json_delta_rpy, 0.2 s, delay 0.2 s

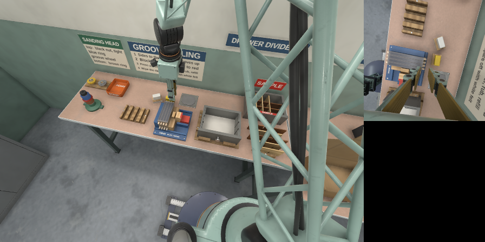R 572 404 148, 1 1 -100, 100 6 2, 28. Camera 47 226 761, 51 12 -85, 23 -97 0

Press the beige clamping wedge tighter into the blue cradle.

{"arm": {"position": {"x": -29.2, "y": -21.0, "z": -12.7}, "rotation": {"roll": 0.0, "pitch": 0.1, "yaw": 0.0}, "grip": 0.12}}
